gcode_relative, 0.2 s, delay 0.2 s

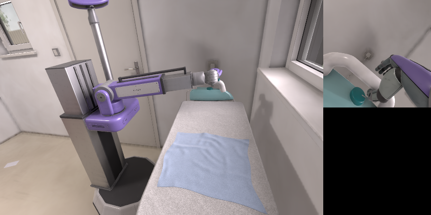R 661 301 990, 8 62 -78, 9 77 63, 55, tips 15 12 122, 21 83 123, 4 82 123, -13 83 119, -27 84 106. Camera 670 -768 1337, -31 84 -44, 95 29 -12

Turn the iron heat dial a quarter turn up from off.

G91 G1 X-0.1 Y2.4 Z-1.5 A0.9 B0.0 C0.0 S55.0
